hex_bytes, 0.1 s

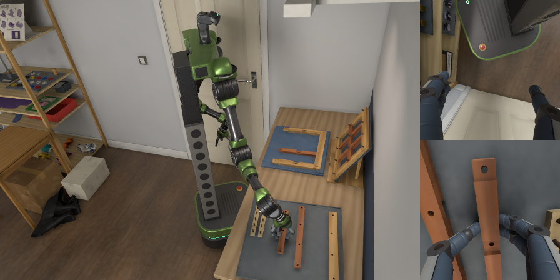R 187 1397 979, 0 100 0, -96 0 28, 25, tips 0 -22 144, 12 21 146, -12 20 146. L -81 1521 1928, 7 100 -2, -97 7 24, 126, tips 0 75 145, 12 -74 147, -12 -74 147. Base. Camera 2205, -8 60 80, 99 13 0

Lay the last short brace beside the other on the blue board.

8008017A8800800800EC08008008008008008008007EF800800800800800800800000800800800800800800800800800800800800
